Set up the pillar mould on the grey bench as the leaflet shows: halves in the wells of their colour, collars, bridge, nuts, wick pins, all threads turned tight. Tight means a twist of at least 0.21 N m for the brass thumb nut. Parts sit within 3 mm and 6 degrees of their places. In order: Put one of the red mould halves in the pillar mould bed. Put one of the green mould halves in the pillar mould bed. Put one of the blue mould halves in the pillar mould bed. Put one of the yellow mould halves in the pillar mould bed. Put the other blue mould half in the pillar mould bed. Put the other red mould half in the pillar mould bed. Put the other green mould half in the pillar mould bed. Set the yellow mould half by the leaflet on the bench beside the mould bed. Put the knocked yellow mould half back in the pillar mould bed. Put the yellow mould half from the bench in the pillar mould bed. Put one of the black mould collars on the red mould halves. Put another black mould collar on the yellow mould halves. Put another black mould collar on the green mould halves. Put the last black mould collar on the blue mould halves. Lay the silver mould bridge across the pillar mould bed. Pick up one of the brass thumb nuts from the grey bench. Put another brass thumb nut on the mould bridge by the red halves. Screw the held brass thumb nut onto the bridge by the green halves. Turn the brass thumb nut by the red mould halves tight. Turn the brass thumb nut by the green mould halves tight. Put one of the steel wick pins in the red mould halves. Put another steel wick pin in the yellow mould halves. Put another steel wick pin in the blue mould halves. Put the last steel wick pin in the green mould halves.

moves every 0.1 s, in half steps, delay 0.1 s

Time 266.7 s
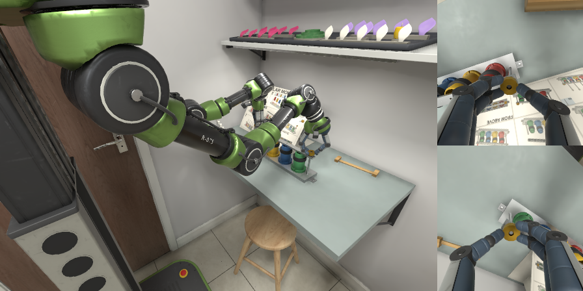C532 R585624428499600501415498552018t500482643i512517645m488517645e510581377 L541624498499600498506502600019t500518643i512481646m488484645e461587446

R498496495496644498500t500499500i500501500m500501500 L496496498504644497500t500501500i500499500m500499500
R498496495496562498500t500498500i500502500m500502500 L497496501504562497500t500502500i500497500m500497500
R500496496498468499500t500498500m500502500 L497496501502468496500t500501500i500497500m500497500
R501498498500394500500 L498498499501396498500
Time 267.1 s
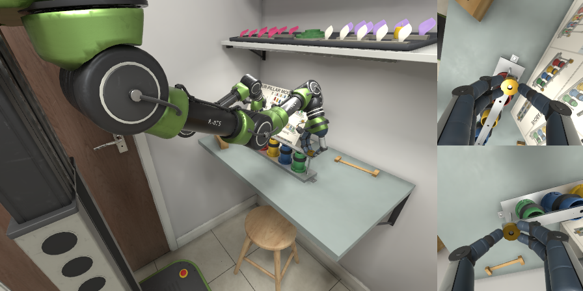C532 R585624428500600500462500592023t500480643i512520646m488519646e515571382 L540624498499600500563501578024t500521644i512480646m488482645e455591446

R499498497500358500500 L498496499501360498500
R497496496498346499500 L499496497503346499500
R497496496499342497500t500495502i500499501m500502501 L498494499504342500500t500503501i500503500m500498501
R499496497499340497500t500507499i500493499m500493498 L497496501504340502500t500491498i500508498m500507499
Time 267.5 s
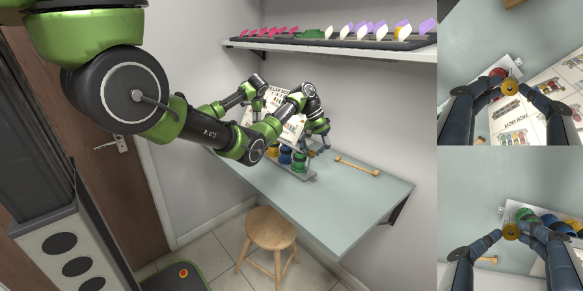C532 R585624428498600500409498542025t500478643i512520645m488520646e508585374 L540624498500600498495502600026t500522644i512478646m488480645e464583447

R501498498502356496500t500520493i500484495m500483494 L497496501504356502500t500483494i500514496m500513496
R501498498502438496500t500531485i500476490m500474489 L495496502504438502500t500474488i500519492m500520492
R499498497502532496500t500528486i500479491m500476490 L496496500502532501500t500472486i500520491m500521491
R499498497501606498500t500525487 L498496499500606500500t500476488i500518492m500518492
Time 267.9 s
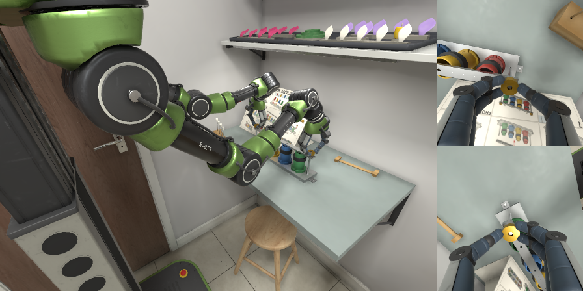C532 R585624428499600500402499481019t500482643i512516645m488518645e506590369 L540624498500600500437500578019t500519643i512483645m488483645e470574449

R499496497501642498500t500523489i500482492m500477491 L498494499500642500500t500480492i500516495m500516495
R498496499499656497500t500522490i500483493m500478491 L498494499502656501500t500482493i500514495m500514495
R499496497497662496500t500516493i500487495m500484494 L498494499503660499500t500485495i500511497m500511497
R499496497497662496500t500506498i500496498m500494498 L498496499504662497500t500495498i500504498m500504498
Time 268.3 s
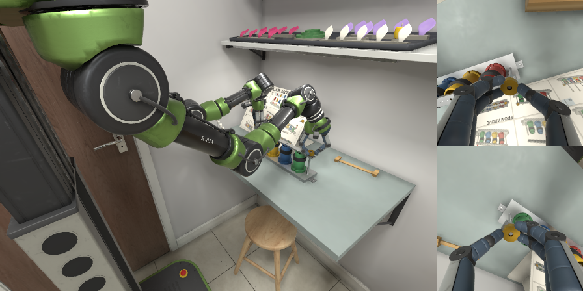C532 R584624428498600501409498541019t500481643i512516645m488518645e509584374 L540624498500600498495502600019t500519644i512483645m488484645e463584447

R500496496496646495500t500499500i500501500m500501500 L500494500504646497500t500499500i500499500m500500499
R502496496495566497500t500498500i500502500m500502500 L499494502504564497500t500501499i500498499m500498499
R502494496496472498500i500502500m500502500 L499494502502470496500t500501499i500497500m500498500
R500496496498396499500 L497494501502396496500m500499500
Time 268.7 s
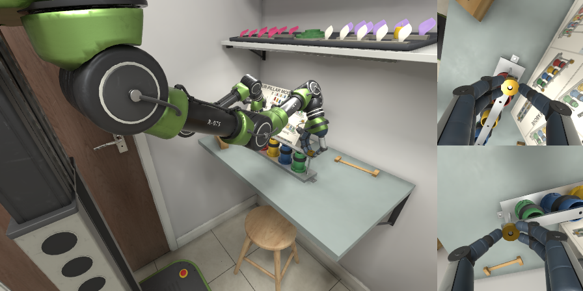C532 R585624428500600501461499592024t500479643i512518645m488520646e516571382 L540624498499600499563501578023t500521644i512481645m488481645e456591446

R498496495500360500500m500501500 L496496498501360498500
R498496495499346497500 L498496499503346499500t500499500
R498496495499342497500t500500502i500502501m500499501 L498496499504342500500t500505502i500500501m500501501
R499498497500342496500 L498496499504340502500t500493499i500506499m500507499
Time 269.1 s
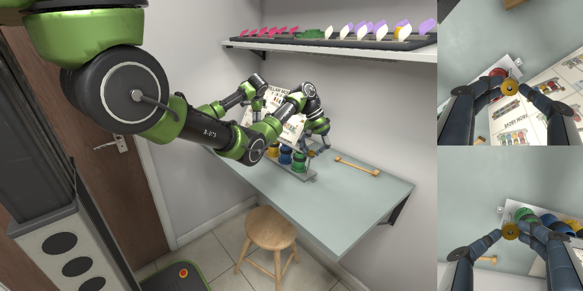C532 R585624428498600501414498551025t500478643i512520645m488521646e510582376 L540624498500600498506502600025t500522643i512480645m488480645e461586446

R499498497500358496500t500501501i500498500m500498500 L497496501504356502500t500480493i500516495m500517495
R499498497500440496500t500515494i500487496m500488496 L496496503504438502500t500468484i500524489m500524489
R499498497501532498500t500528487i500476491m500477491 L497496501502532501500t500472486i500522491m500521491
R499498497501606498500t500526487m500478491 L497496501500606500500t500474488i500523491
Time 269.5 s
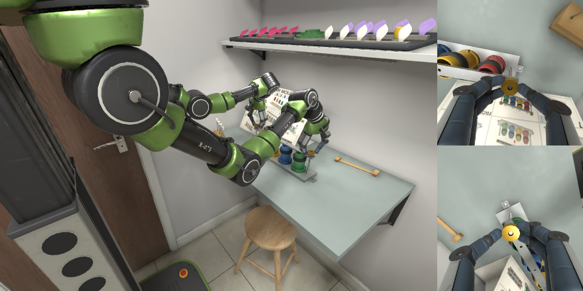C532 R585624428499600500402499480022t500480644i512519645m488519646e506591368 L540624498500600499436501577019t500519643i512482645m488485645e471573450

R497496496501642498500t500520492i500483494m500482493 L497496501500642500500t500477490i500522492m500518493
R497496496499656497500t500518493i500486495m500484494 L497496501503654499500t500478490i500521492m500517493
R499496497499660497500t500514495i500489497m500488496 L498496499503658499500t500483493i500515494m500513495
R499496497496660498500t500505498i500496499m500496499 L498496499504660497500t500494498i500505498m500505498
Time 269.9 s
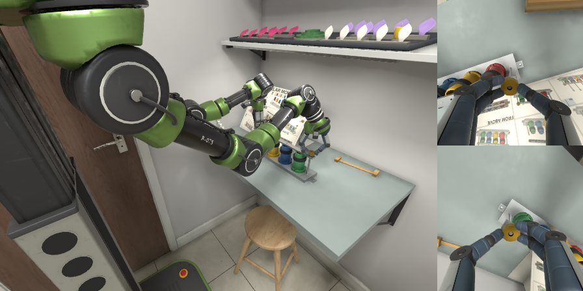C532 R585624428499600501415498552018t500481643i512516645m488517646e510581377 L540624498500600498506502600018t500519643i512483646m488485645e460587446

R500494496496644498500t500499500i500501500m500501500 L500494500504644497500t500501500i500499500m500499500
R500494496496562498500t500498500i500502500m500502500 L499494502504562497500t500501500i500498500m500498500
R500494496496470498500t500498500i500502500m500503500 L499494502504468497500t500501500i500497500m500497500
R500496496498394499500 L497496501501394498500
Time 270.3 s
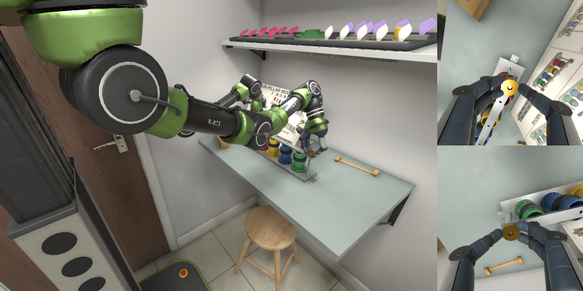C532 R585624428500600501463499593022t500479644i512519646m488519646e516570382 L540624498499600499565501576023t500521644i512481646m488483646e455591447

R497496496500360500500i500500499 L496496498501358498500
R498498495498346499500 L497496496503344499500m500502499
R497498496499342497500t500501500i500498499m500499500 L498496499502340501500t500499500i500501500m500503499
R499498497499340497500 L498498499504340502500m500504499
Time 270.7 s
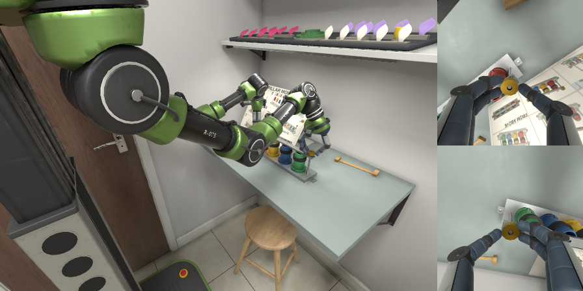C532 R585624428498600501409498542026t500478644i512520645m488521646e508585374 L540624498500600498495502600025t500522644i512479646m488481645e464583447

R501498498500350496500t500502500i500499500m500500499 L496498500504348502500m500502500
R501498498502390496500m500501500 L494496499503390504500t500498499i500501500
R501496498502438496500t500503499m500501500 L491494500503436504500
R499496497
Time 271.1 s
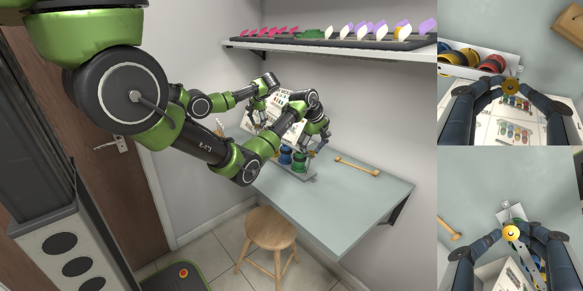C532 R585624428499600499404499473024t500479644i512520645m488520645e506591368 L540624498501600499431501573024t500522644i512480646m488483645e472571450

hold
Rm500499500
Lt500499499i500502499
R496498498500508500500t500495502i500499501m500502501 L496498498500508500500t500499501i500503500m500502500
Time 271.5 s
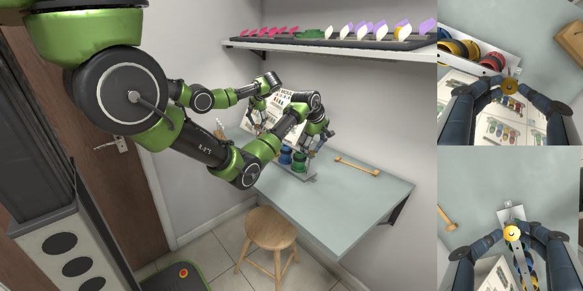C532 R585624428500600500407500463023t500480643i512520645m488521646e506592366 L540624498500600500423500564024t500521643i512480646m488482646e474568451

R496500498500548500500t500507498i500494498m500492498 L498498499499548497500t500488496i500512496m500512496
R496500498500594500500t500520492i500484495m500483494 L500500500499596497500t500481493i500518494m500517494
R496500498500632500500t500530484i500477490m500474489 L498500499500634500500t500481492
R498498499499650497500t500524488i500482493m500480492 L497498501502652501500t500480492i500517494m500516494
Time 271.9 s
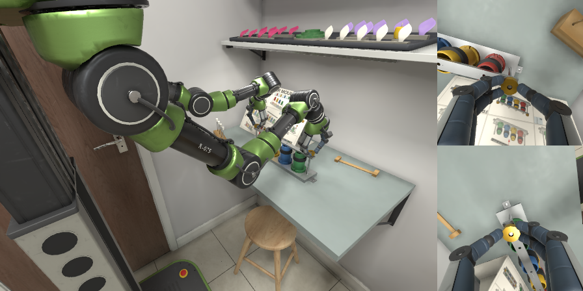C532 R585624428499600500400499491019t500481643i512516645m488518645e506589370 L540624498501600499445501584019t500519643i512482646m488485645e469577448

R498496499499658497500t500526487i500481492m500479491 L497498501503658499500t500479491i500518493m500517493
R498496499497660496500t500519492i500486495m500484494 L497498501503658499500t500483493i500514495m500513495
R498496499497660496500t500506498i500495499m500494499 L498498499504660497500t500494498i500505498m500505498
R499494497496644498500t500499500i500501500m500501500 L500496500504644497500t500501500i500499500m500499500
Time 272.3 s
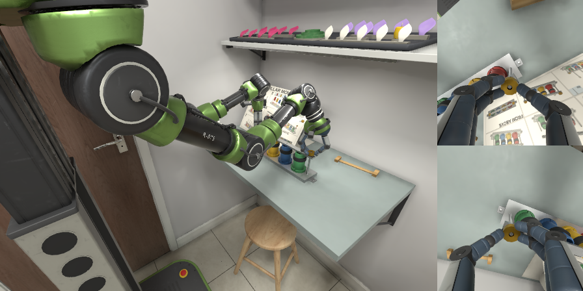C532 R584624428499600501428498569018t500482643i512516645m488518645e513577379 L540624498499600498528502596019t500519643i512483646m488485645e458589446

R501494498496564498500t500498500i500502500m500502500 L499496502502562496500t500502500i500498500m500498500
R502494496498470499500m500502500 L499496502501468498500t500502500i500497500m500498500
R501496498498396499500t500499500 L497496501501394498500t500501500i500499500
R499496497500358500500 L496496498501358498500
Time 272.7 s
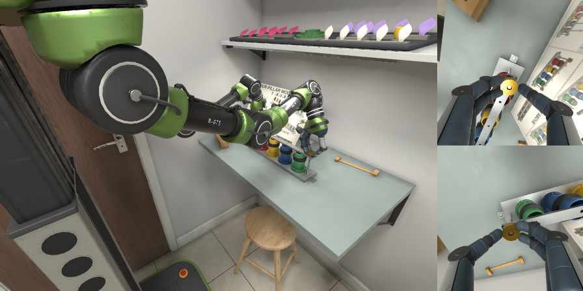C532 R585624428500600500457500590023t500479643i512519645m488520646e515571382 L540624498499600499560501580024t500521643i512480646m488481646e455591446

R497496496498346499500 L498496499503346499500t500499500
R497496496499342497500t500496502i500502501m500499501 L498496499503340499500t500505503i500501501m500498501
R499498497500342496500t500508498i500493498m500493498 L497496501502340501500t500493499i500508498m500508498
R501498498502356496500t500521492i500483494m500483494 L497496501504356502500t500480492i500518494m500518494
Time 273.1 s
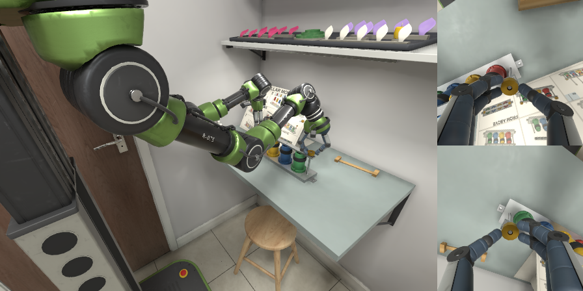C532 R584624428498600500405498531026t500478644i512520645m488520646e508585374 L540624498501600498484502599025t500523644i512480646m488480646e464583447

R502500496502438496500t500531484i500475489m500476489 L497496501504438502500t500468484i500525489m500526489
R499498497502532496500t500528486i500478491 L497496501504532502500t500472486i500522490m500522490
R497498496501606498500i500478491m500476490 L497496501502606501500t500474488i500521491m500521491
R497498496499642497500t500525488 L496496500502642501500t500478490i500520492m500517493
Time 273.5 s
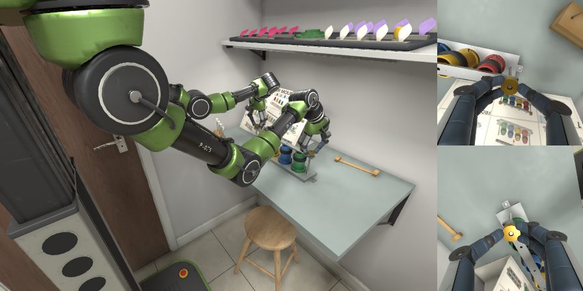C532 R585624428499600500400499492019t500481643i512516645m488518645e506589370 L540624498501600499447501585018t500519643i512483645m488485645e468577448

R499498497499656497500i500480492 L496496500502654501500t500479491i500519492m500515494
R499498497497662496500t500519492i500485494m500482493 L496496500502660501500t500484494i500515495m500512496
R499496497496664498500t500507498i500495499m500494499 L496496500503660499500t500494498i500505498m500504498
R499496497496648498500t500499500i500501500m500501500 L497494501504646497500t500501500i500499500m500499500
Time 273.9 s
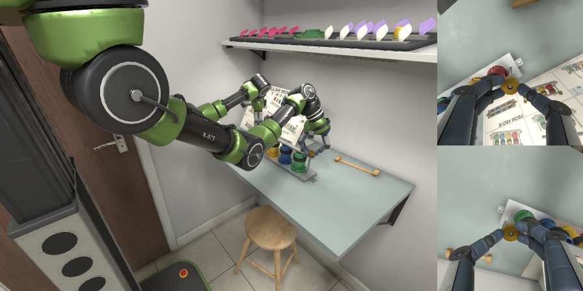C532 R584624428499600502427498569019t500481643i512516645m488518645e513577379 L541624497499600498527502596019t500520643i512483646m488485645e458589446

R500496496496566498500t500498500i500502500m500502500 L496494503504564497500t500502500i500498500m500498500
R500496496496470498500 L498494504504470497500i500497500m500498500
R500496496496396498500 L497496501501396498500i500499500
R498496495498360499500 L497496501501360498500
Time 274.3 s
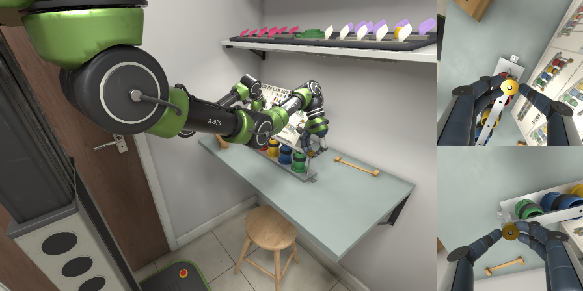C532 R585624428499600501449499586025t500478643i512519645m488520645e514575380 L540624498499600499553502585025t500523644i512480646m488481646e457590446

R498496495499348497500 L498496499503346499500
R498496495499344497500t500495502i500503501m500499501 L499496502504342500500t500500502i500501501m500499501
R499498497500342496500t500507499i500494499m500494499 L498496499504340502500t500499502
R499498497500356496500t500520493i500484495m500484495 L497496501504356502500m500498501
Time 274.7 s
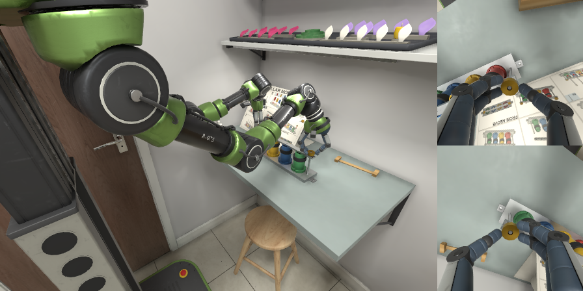C532 R584624428498600500402498521027t500476644i512520645m488520646e507588372 L540624498501600498473502596026t500523644i512480646m488480646e467579448

R499498497500438496500t500531485i500475490m500476490 L496496500504438502500m500500501
R499498497501532498500t500527486 L495498502502532501500t500490496i500509497m500509497
R498498495501606498500t500526488i500476490 L496500500502606501500t500480491i500517493m500517493
R498498495501642498500t500524489i500477491m500479492 L497498501500642500500t500486494i500513495m500512495
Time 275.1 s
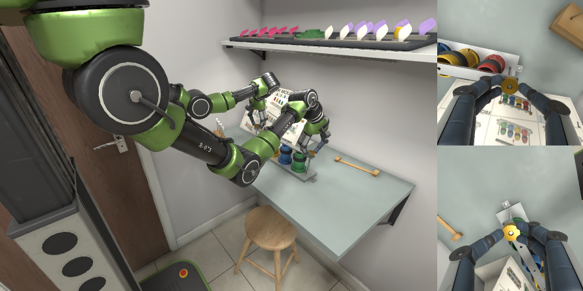C532 R585624428499600500400499493018t500481643i512518645m488516645e506589370 L540624498500600499447501585021t500520645i512482647m488482646e468577448

R497498496499656497500t500523490i500478492m500480492 L497496501503654499500t500490497i500510497m500508498
R497498496499660497500t500518493i500484495m500486495 L498496499503658499500t500493498i500508498m500506499
R498498495496660498500t500506498i500494498m500495498 L498494499504660497500t500497499i500503499m500502499
R498496495496644498500t500500499i500500499m500501500 L498494499504644497500t500500499i500499500m500500499
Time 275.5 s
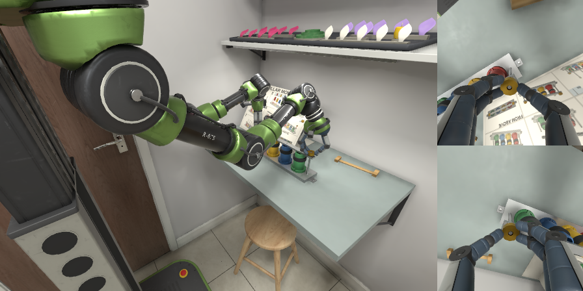C532 R584624428499600501421498561019t500481643i512517646m488516645e510581377 L540624498499600498517502599020t500519644i512482646m488483646e460587446

R500496496496562498500t500499500i500502500m500502500 L499494502502562496500t500501500i500498500m500498500
R500494496498468499500t500499500i500502500m500502500 L499494502502468496500t500502500i500497500m500497500
R500496496500394500500t500499500 L497494501501394498500t500502500i500497500
R497496496500358500500 L496494498501358498500t500501500
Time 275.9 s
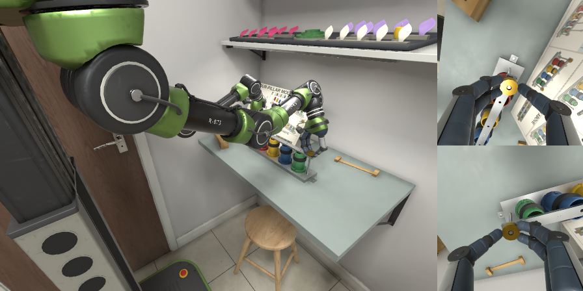C532 R585624428500600500457500590023t500479643i512520646m488518645e516571382 L540624498499600499560501580024t500521644i512480646m488480646e455591446

R497496496499346497500 L499496497503346499500m500500499
R499496497499342497500t500501499i500498499m500498499 L498496499502340501500t500498500i500501500m500501500
R501498498500340496500t500502499 L498498499504340502500
R501498498502348496500t500503500m500499500 L496496500504348502500i500501500m500501500
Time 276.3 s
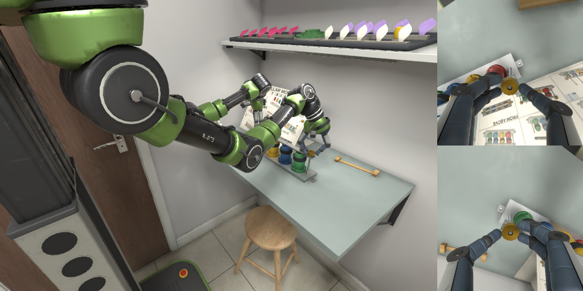C532 R584624428498600500405498532025t500478643i512520646m488519645e508585374 L540624498501600498484502599026t500522644i512478646m488479646e464583447

R501498498503390495500t500502500i500499500m500499500 L494496499503390504500m500499500
R501496498502438496500t500503500 L494494499503436504500m500499500
R499496497502474496500 L494496499t500498499
Rm500498499
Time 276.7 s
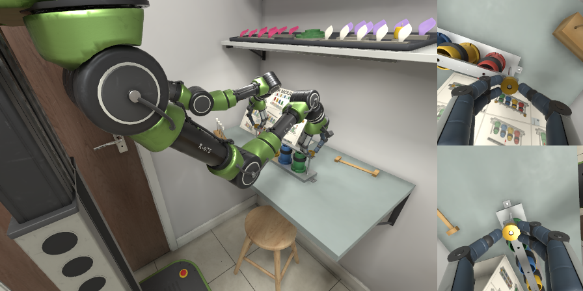C532 R585624428500600500406500466024t500479643i512520645m488519645e506592367 L540624498500600500426500567025t500521644i512479646m488480646e473569451

Rt500502499m500497499
hold
R498498499500508500500t500501500m500499500 L496498498500508500500t500500502m500502501
R499500497501548503500t500509498i500492498m500492498 L499498497499550497500t500498500i500504499m500503500
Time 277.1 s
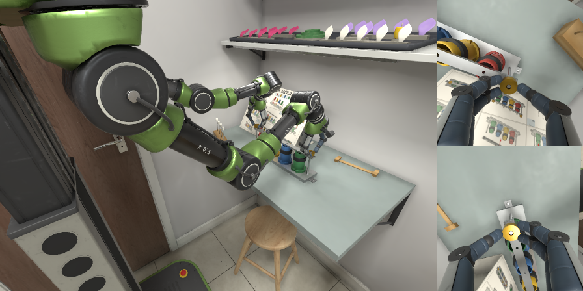C532 R585624428501600500407500462023t500479643i512520645m488519645e505592366 L540624498500600500423500564024t500520644i512479647m488479646e474568451

R497500496501596503500t500518493i500484495m500485495 L499500497499596497500t500489497i500511497m500509498
R497500496500632500500t500520492m500483494 L499500497500634500500t500488495i500512496m500509496
R497500496498650499500t500520492i500484495m500483494 L498498499502650501500t500487495m500509497
R499500497499658497500t500522491i500483494m500482494 L498498499503658499500t500487495m500508497
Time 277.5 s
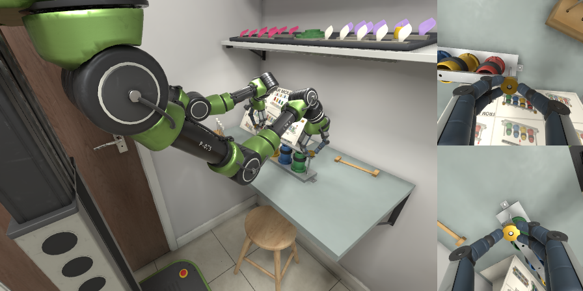C532 R585624428498600501400498501020t500481643i512518645m488517645e506589370 L540624498501600498454502589020t500520644i512482646m488482646e469577448

R499498497499660497500t500518493i500487495m500486495 L498498499503660499500t500489496i500509497
R499498497497660496500t500506498i500495498m500495498 L498496499504660497500t500496499i500503499m500503499
R497496496496644498500t500499500i500500499m500500499 L498496499504644497500t500501500i500499500m500499500
R499496497496562498500t500498500i500501500m500502500 L498494499502562496500t500502500i500497500m500497500
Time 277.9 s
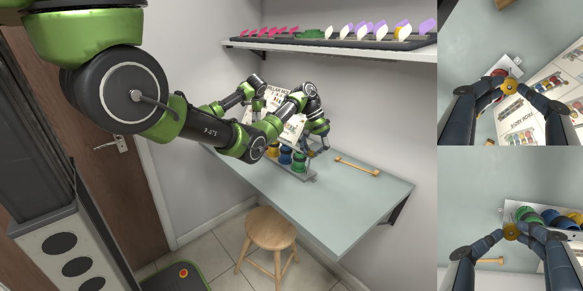C532 R585624428499600502436498577020t500481643i512518645m488517645e513577379 L540624498499600498538502592020t500520644i512482646m488483645e458589446

R499496497498468499500t500498500i500501500m500502500 L497494501501468498500t500502500i500496500m500497500
R499496497497394501500 L497496501501394498500m500498500
R497496496499358502500 L498496499501360498500
R498496495498346499500 L499496497503346499500
